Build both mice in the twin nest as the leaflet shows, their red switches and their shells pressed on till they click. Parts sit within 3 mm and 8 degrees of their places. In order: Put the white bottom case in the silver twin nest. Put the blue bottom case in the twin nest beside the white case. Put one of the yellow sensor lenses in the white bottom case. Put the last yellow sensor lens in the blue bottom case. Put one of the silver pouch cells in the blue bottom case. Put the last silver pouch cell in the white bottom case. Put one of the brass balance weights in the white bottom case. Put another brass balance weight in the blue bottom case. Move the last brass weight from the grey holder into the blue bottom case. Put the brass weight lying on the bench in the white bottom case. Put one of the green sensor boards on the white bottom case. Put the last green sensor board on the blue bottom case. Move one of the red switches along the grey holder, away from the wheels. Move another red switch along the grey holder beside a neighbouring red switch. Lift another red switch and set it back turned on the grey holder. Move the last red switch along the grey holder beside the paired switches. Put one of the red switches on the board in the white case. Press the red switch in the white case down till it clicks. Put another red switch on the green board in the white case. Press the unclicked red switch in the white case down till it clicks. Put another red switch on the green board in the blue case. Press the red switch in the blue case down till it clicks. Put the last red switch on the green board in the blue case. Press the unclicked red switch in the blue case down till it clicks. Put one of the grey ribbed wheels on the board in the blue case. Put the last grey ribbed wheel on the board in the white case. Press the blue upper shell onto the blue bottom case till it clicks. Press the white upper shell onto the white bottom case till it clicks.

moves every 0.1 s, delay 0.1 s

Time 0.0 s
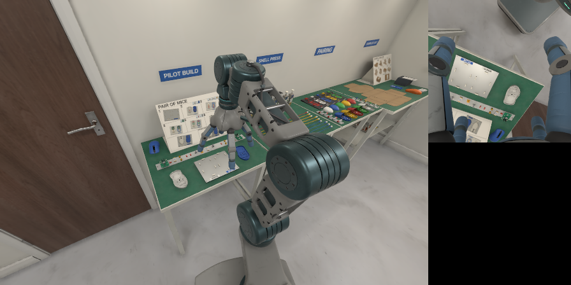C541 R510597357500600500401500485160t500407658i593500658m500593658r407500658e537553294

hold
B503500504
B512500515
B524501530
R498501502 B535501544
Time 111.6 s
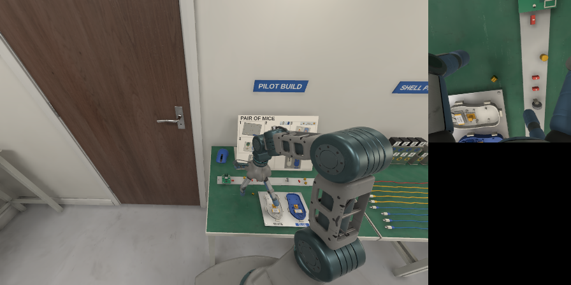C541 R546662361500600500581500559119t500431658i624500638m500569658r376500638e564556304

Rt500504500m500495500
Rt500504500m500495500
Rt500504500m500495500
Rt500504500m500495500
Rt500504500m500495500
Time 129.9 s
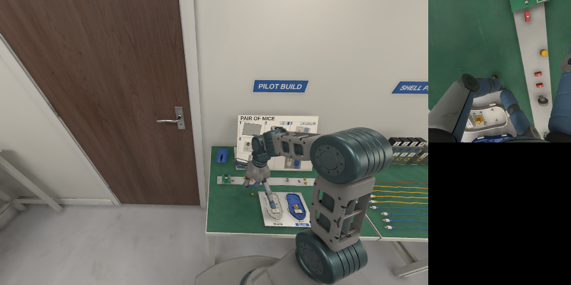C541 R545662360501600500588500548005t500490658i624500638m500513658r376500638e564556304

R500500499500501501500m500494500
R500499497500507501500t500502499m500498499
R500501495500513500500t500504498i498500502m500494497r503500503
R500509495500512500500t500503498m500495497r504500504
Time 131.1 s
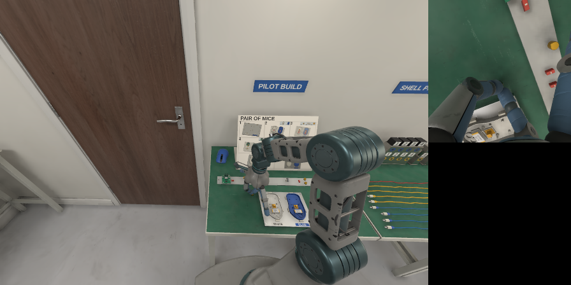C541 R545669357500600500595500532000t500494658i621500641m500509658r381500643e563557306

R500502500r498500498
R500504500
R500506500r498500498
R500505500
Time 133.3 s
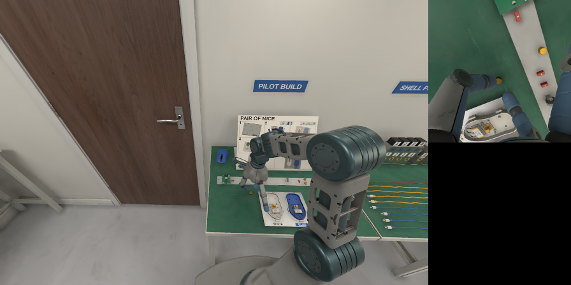C541 R543664360500600500595500532020t500480658i624500638m500520657r376500638e562556305

Rt500496501i499500501m500504501r501500501
Rt500479506i492500507m500521506r508500507
Rt500453507i481500514m500548507r519500514
Rt500441500i474500516m500563500r526500516
Rt500449493i477500513m500554494r523500513
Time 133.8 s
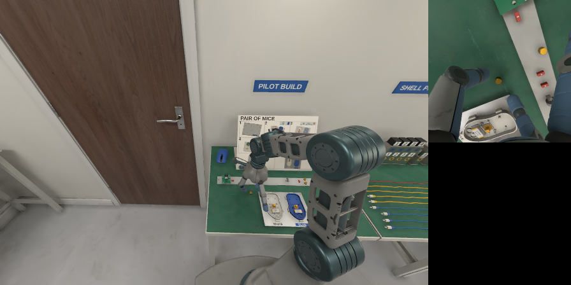C541 R543665360500600500595500532062t500458664i617500645m500539663r383500644e562556305

hold
hold
Rt500496499
hold
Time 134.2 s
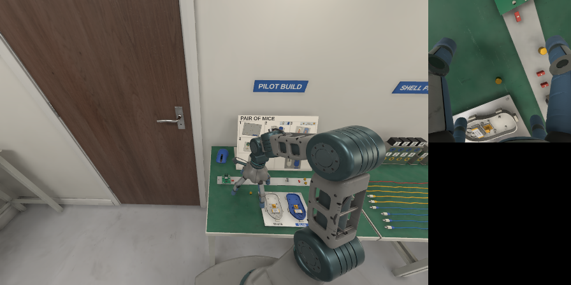C541 R543665360500600500595500532160t500408657i595500657m500591658r405500657e562556306

Rt500513500i487500500m500489499r513500500
Rt500512500m500488500
Rt500511500i489500500m500489500r512500500
Rt500511500i490500500m500489500r511500500
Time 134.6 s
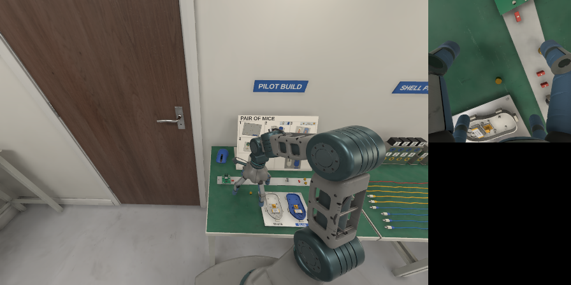C541 R543665360500600500595500532148t500417658i585500658m500584658r415500658e562556306

Rt500511500i489500500m500489500r512500500
Rt500511500i489500500m500489500r511500500
Rt500511500i490500500m500489500r511500500
Rt500511500i489500500m500489500r511500500
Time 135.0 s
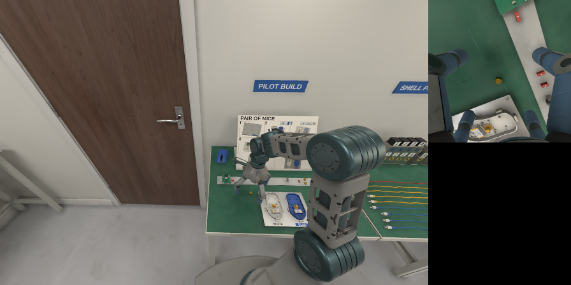C541 R543665360500600500595500532123t500429658i573500658m500572658r428500658e562556306

Rt500511500i489500500m500489500r511500500
Rt500511500i489500500m500489500r511500500
Rt500512500i489500500m500489500r512500500
Rt500512500i489500500m500488500r512500500
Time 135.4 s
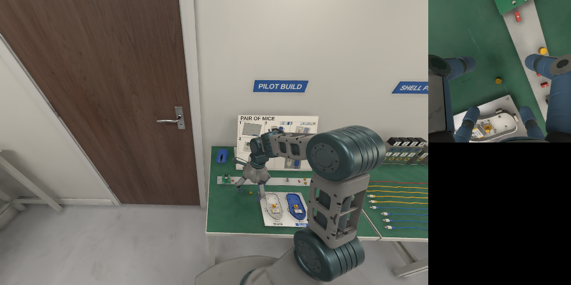C541 R543665360500600500595500532097t500443658i560500658m500559658r441500658e562556306

Rt500512500i488500500m500488500r512500500
Rt500513500i488500500m500488500r512500500
Rt500513500i487500500m500487500r513500500
Rt500513499i487500499m500487499r513500499
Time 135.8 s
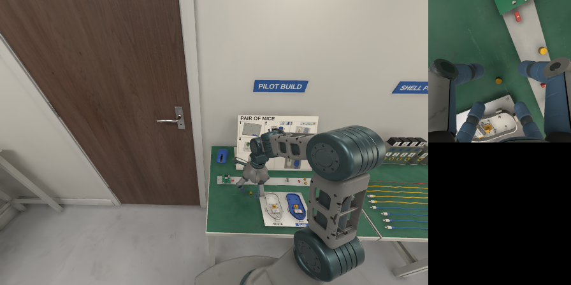C541 R543665360500600500595500532068t500459658i547500658m500546658r455500658e562556306

Rt500513499i486500499m500487499r513500499
Rt500513500i487500500m500487500r513500500
Rt500505500i488500500m500488500r512500500
Rt500505500i489500500m500490500r510500500
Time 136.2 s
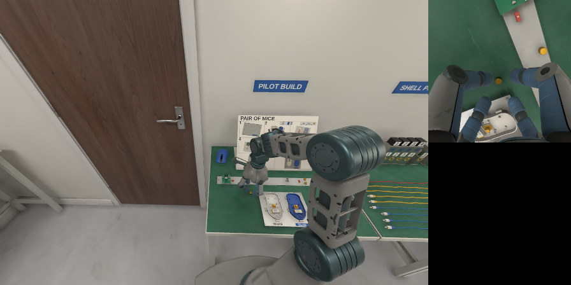C541 R543665360500600500595500532036t500475657i531500657m500530657r470500657e562556306

Rt500504498i495500498m500496498r504500498
Rt500502500i496500500m500496500r503500500
Rt500501500i497500499m500497499r503500499
Rt500502499i494500498m500494498r506500498
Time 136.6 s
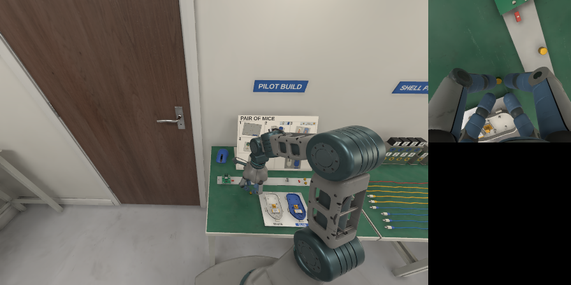C541 R543665360500600500595500532022t500481657i522500657m500522657r478500657e562556306

Rt500501500i499500500m500499500r501500500
Rt500503499i496500499m500496499r503500499
Rt500499501i501500501m500501501r499500501
Rt500498501i501500501m500502501r498500501
hold
Rm500502501
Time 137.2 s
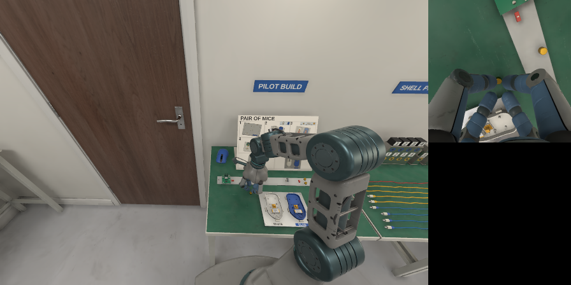C541 R543665360500600500595500532020t500480657i519500657m500519657r481500657e562556306

Rr499500501
R501500499500499500500
R502500497500496500500
R502500497500496500500
R501500498500498500500
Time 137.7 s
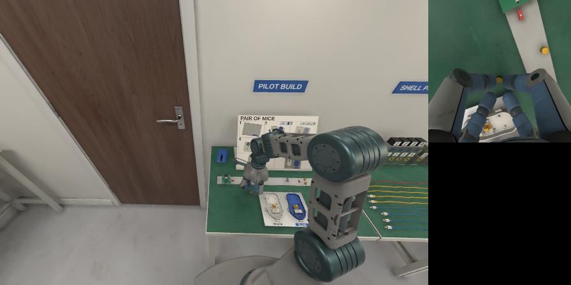C541 R544665359500600500594500535021t500480657i519500657m500520657r480500658e563556305

hold
hold
R500511501
R500521501
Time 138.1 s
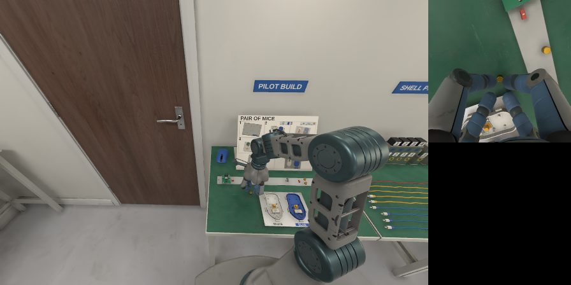C541 R544665359500600500593500536021t500480657i519500657m500520657r480500658e563556305

R500522500
R500515499e499507506
R500507499
hold
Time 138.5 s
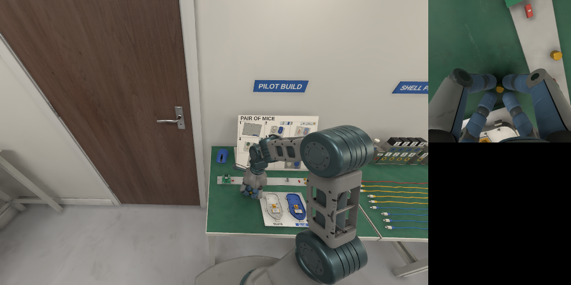C541 R544673359500600500593500536021t500480657i519500657m500520657r480500657e561558309

hold
R500501500t500505500i496500500m500495500r505500500
hold
Rt500505500i496500500m500495500r505500500
Rt500505500i496500500m500495500r506500499
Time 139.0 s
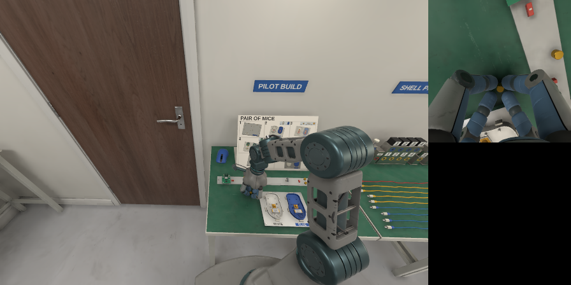C541 R544673359500600500593500536014t500484658i517500657m500517657r481500658e561559309

Rt500505500i496500500m500495500r507500499
Rt500501500i495500500m500497500
Ri501500500m500500499r505500500
Rt500503498i497500498m500496498r502500498
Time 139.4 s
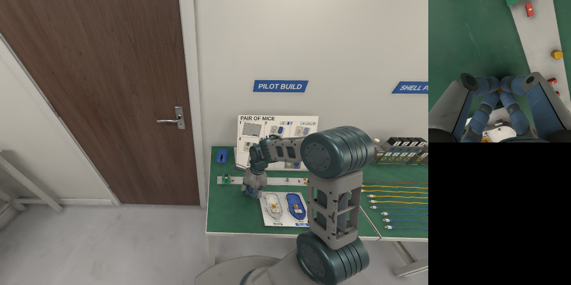C541 R544673359500600500593500536008t500487658i514500658m500514658r486500658e562559309

Rr502500498
hold
Rt500503499
hold
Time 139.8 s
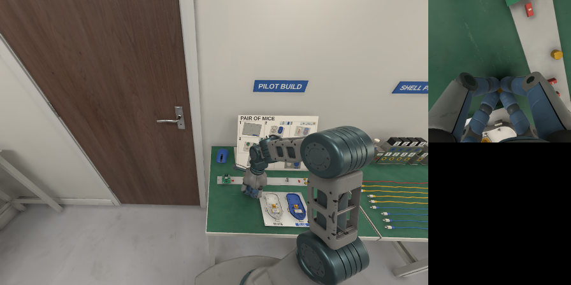C541 R544673359500600500593500536008t500487658i514500657m500514658r486500657e562559309

hold
R501490498500499500500
R504479494500497500500
R513476482500493500500
R521481471500489500500
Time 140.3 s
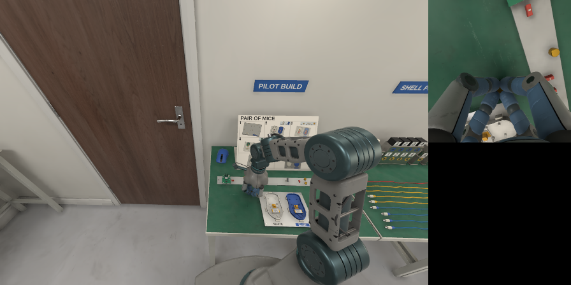C541 R545669358500600500593500538007t500488658i514500657m500514658r487500657e563557305

R528489461500485500500
R530496458499484500500t500504500i497500501m500496500r503500501
R519499472499489500500
R506500491t500505500i496500500m500495500r504500500
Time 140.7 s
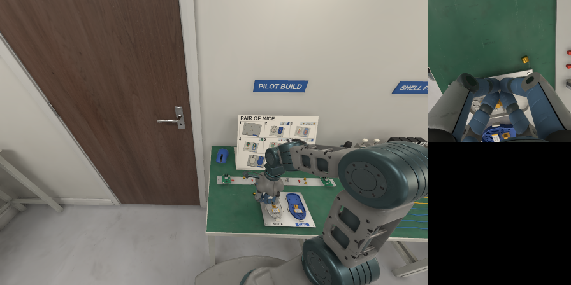C541 R556663343500600501583500555004t500489658i513500657m500512657r487500657e570553288

Rt500505499i494500499m500494499r506500499
Rt500504498i495500498m500495498r505500498
R500500500t500505497i494500497m500494497r506500497
R500500500i495500497m500495497r505500497
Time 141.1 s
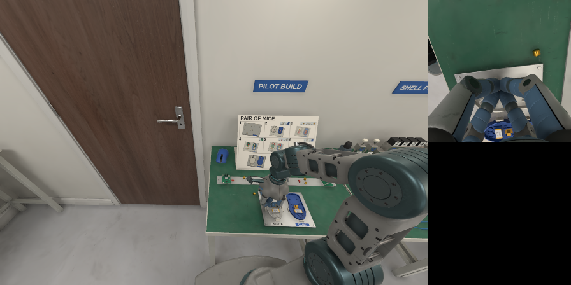C541 R557663340500600500581500558002t500490659i512500659m500511659r488500659e571553286

Rt500498499i501500499m500501499r499500499
Rt500488499i510500499m500511499r490500499
Rt500484499i515500499m500515499r486500499
Rm500514499r487500499
hold
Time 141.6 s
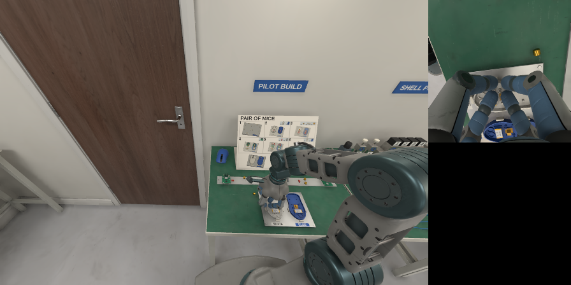C541 R557663340500600500581500558020t500480658i519500658m500519658r481500658e571553286

hold
Rt500499500m500501500
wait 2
Rt500499500i502500501m500501500r498500501
Rt500487504i516500504m500513504r481500505
Rt500464506i547500505m500536506r456500505
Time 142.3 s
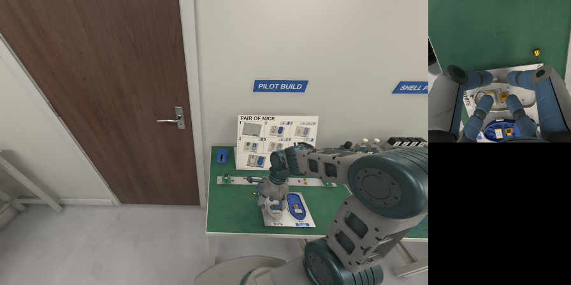C541 R557663340500600500581500558035t500473658i527500658m500527658r473500657e571553286

Rt500448502i574500493m500555502r426500493
Rt500449496i578500478m500554496r423500478
Ri554500476r445500476
Rt500485496
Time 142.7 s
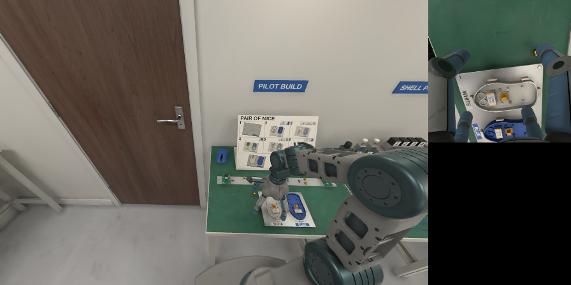C541 R557663340500600500581500558136t500421662i595500657m500576662r406500657e571553286

Ri512500491r489500492
Rr495500496
Rt500505500m500496500
hold
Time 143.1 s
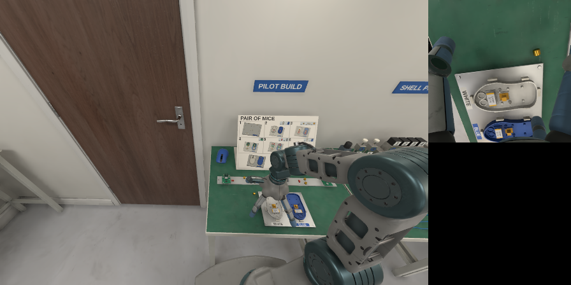C541 R557663340500600500581500558160t500407658i623500639m500593658r377500639e571553286

Rm500496500
Rt500503499m500496499
Rt500504499m500496499
Rt500504500m500496500
Rt500505500m500495500
Rt500505500m500495500
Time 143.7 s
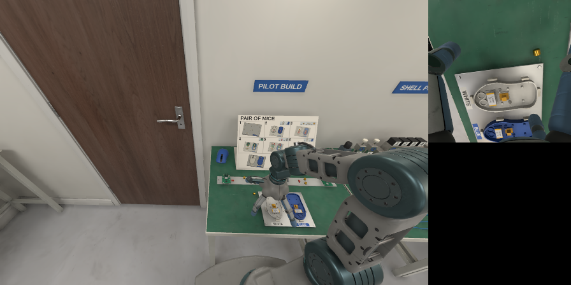C541 R557663340500600500581500558150t500416658i624500638m500585657r376500638e571553286

Rt500505500m500495500
Rt500505500m500495500
Rt500505500m500495500
Rt500505500m500495500
Rt500505500m500495500
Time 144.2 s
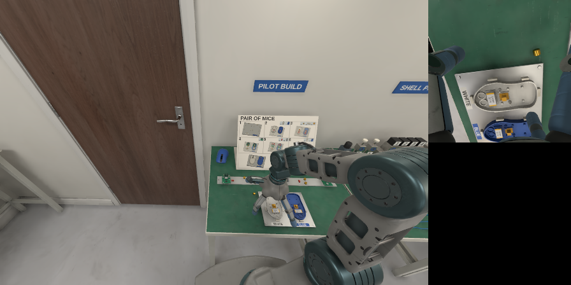C541 R557663340500600500581500558135t500424658i624500638m500578657r376500638e571553286

Rt500505500m500495500
Rt500505500m500495500
Rt500505500m500495500
Rt500505500m500495500
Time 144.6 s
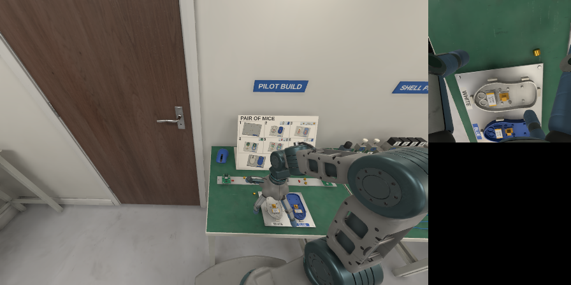C541 R557663340500600500581500558122t500430657i624500638m500571657r376500638e571553286

Rt500505500m500495500
Rt500505500m500495500
Rt500505500m500495500
Rt500505500m500495500
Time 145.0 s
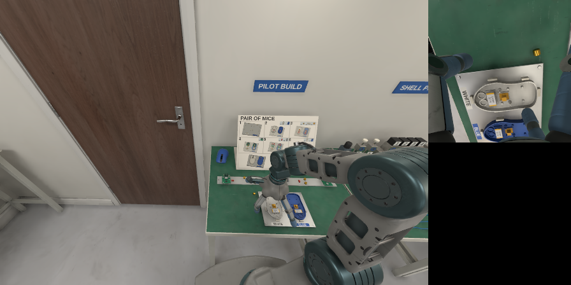C541 R557663340500600500581500558110t500437657i624500638m500566657r376500638e571553286

Rt500505500m500495500
Rt500505500m500495500
Rt500505500m500495500
Rt500505500m500495500
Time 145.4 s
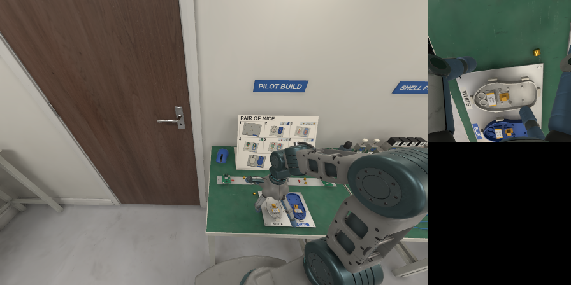C541 R557663340500600500581500558098t500443657i624500638m500560657r376500638e571553286

Rt500505500m500495500
Rt500505500m500495500
Rt500505500m500495500
Rt500505500m500495500
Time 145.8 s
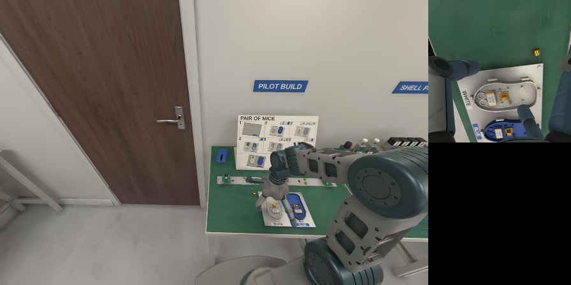C541 R557663340500600500581500558087t500449658i624500638m500555657r376500638e571553286

Rt500505500m500495500
Rt500505500m500495500
Rt500505500m500495500
Rt500505500m500495500
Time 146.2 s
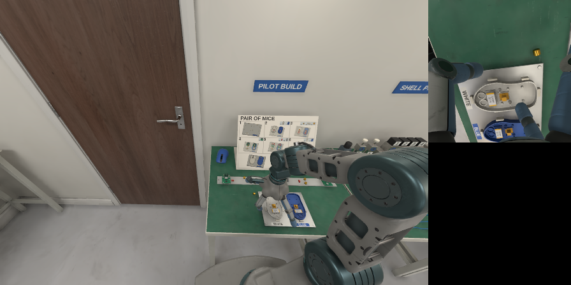C541 R557663340500600500581500558075t500455658i624500638m500549658r376500638e571553286

Rt500505500m500495500
Rt500505500m500495500
Rt500505500m500495500
Rt500505500m500495500
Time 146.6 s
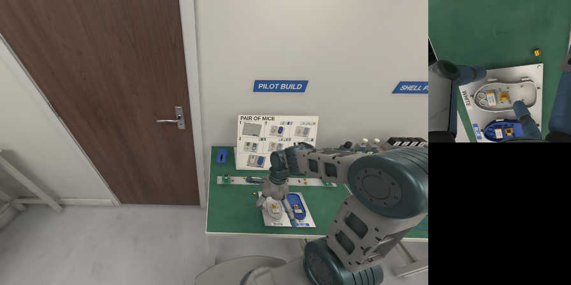C541 R557663340500600500581500558063t500461658i624500638m500543658r376500638e571553286

Rt500505500m500495500
Rt500505500m500495500
Rt500505500m500495500
Rt500505500m500495500
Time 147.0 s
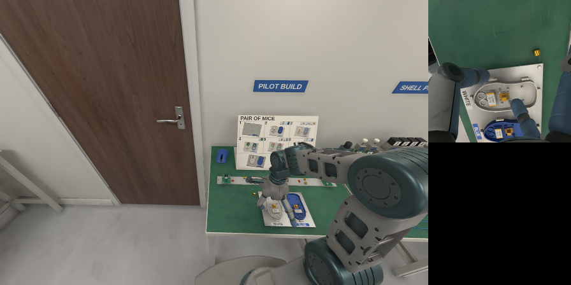C541 R557663340500600500581500558051t500468658i624500638m500538657r376500638e571553286

Rt500505500m500495500
Rt500505500m500495500
Rt500505500m500495500
Rt500505500m500495500
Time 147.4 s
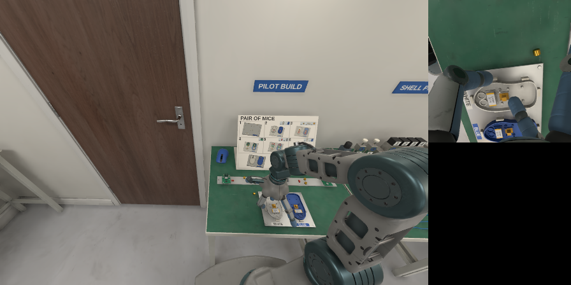C541 R557663340500600500581500558039t500474658i624500638m500532657r376500638e571553286

Rt500505500m500495500
Rt500505500m500495500
Rt500505500m500495500
Rt500505500m500495500
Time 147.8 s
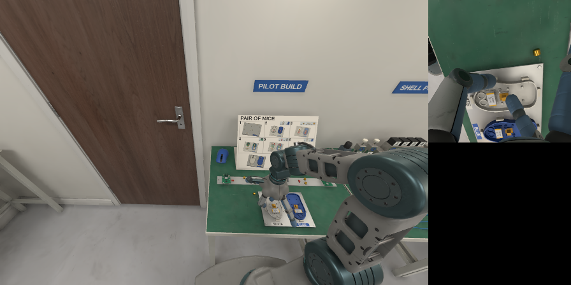C541 R557663340500600500581500558027t500480658i624500638m500526657r376500638e571553286

Rt500505500m500495500
Rt500505500m500495500
Rt500505500m500495500
Rt500506500m500495500
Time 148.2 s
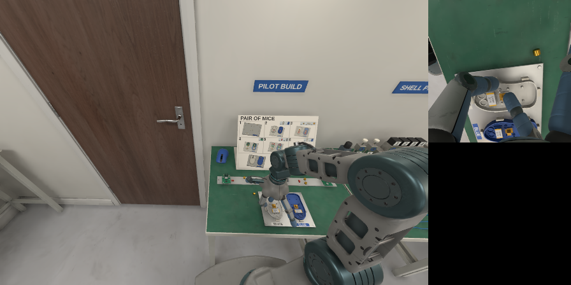C541 R557663340500600500581500558015t500486658i624500638m500520658r376500638e571553286

Rt500506500m500495500
Rt500506500m500495500
Rm500495500
R499499501500497500500m500495500
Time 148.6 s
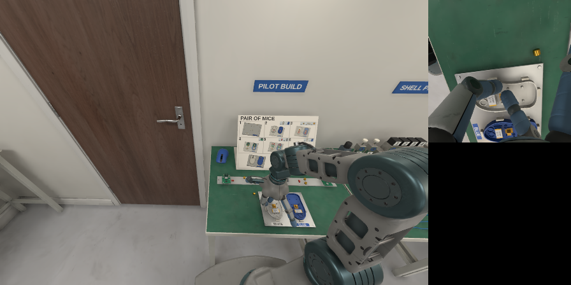C541 R557663340500600500581500558002t500493658i624500638m500515658r376500638e571553286

R496496506500488500500m500495500
R493494512500478500500m500494500
R490495518500466500500m500494499
R487498523500458500500t500503498i499500501m500495497r501500501
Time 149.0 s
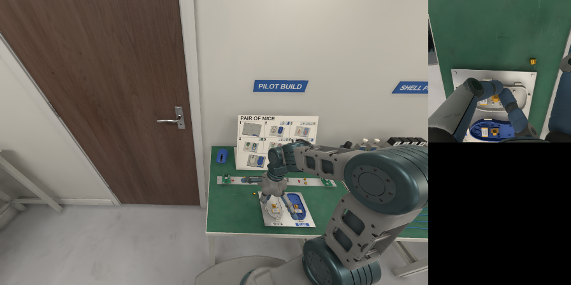C541 R555661344500600500565500576000t500494658i624500638m500510659r376500638e571553288

R486500525500454500500t500502498i498500502m500497497r503500503
R486504524501454500500m500497498
R487510521501460500500t500502499i498500502r504500503
R490514517500469500500r503500503
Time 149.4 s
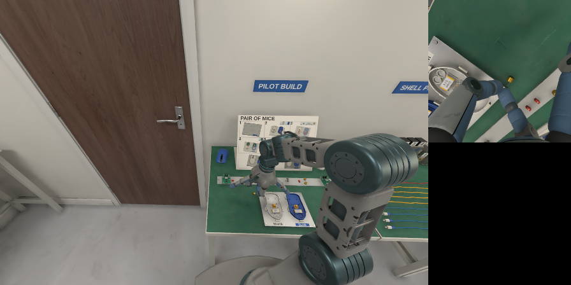C541 R549662354500600500505500600000t500494657i622500640m500510658r379500641e567554297

R494517510500481500500
R497515504501491500500r501500501
R499509501501497500500r500500499
Rt500502499m500497499r498500498
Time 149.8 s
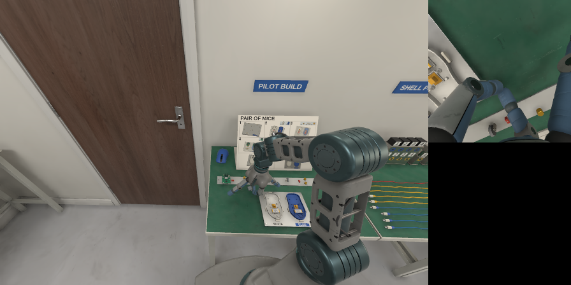C541 R547669358500600500480500598000t500494658i621500641m500510658r381500643e564557305

hold
hold
R500502500r501500500
R500504500r501500501
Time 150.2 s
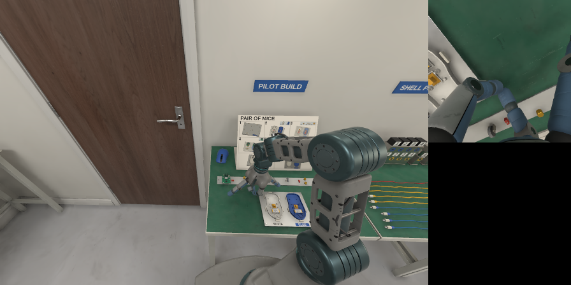C541 R547669358500600500479500598000t500494658i621500641m500510658r379500641e564557306

R501505500
R501504500
R500503500
hold
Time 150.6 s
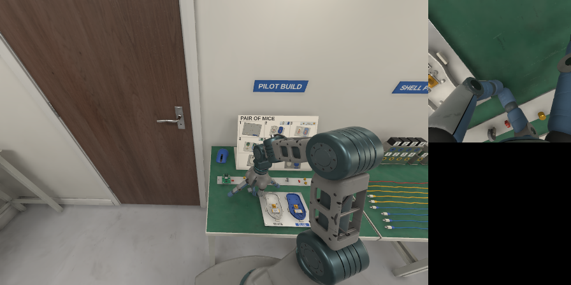C541 R547671358500600500480500598000t500494658i621500641m500510658r380500642e563558307

Rt500504499
hold
hold
R497501499
R495501499
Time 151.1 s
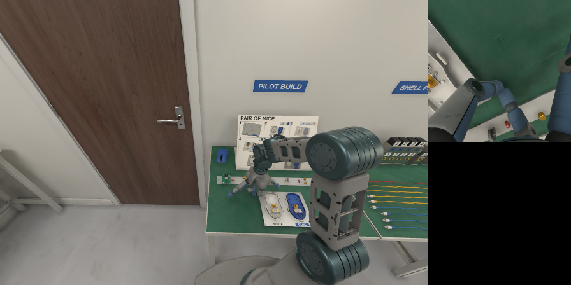C541 R547671358500600500480500598000t500495658i621500641m500510659r380500642e563558307

R493501499
R493501499
R494499499
R496496500m500497498
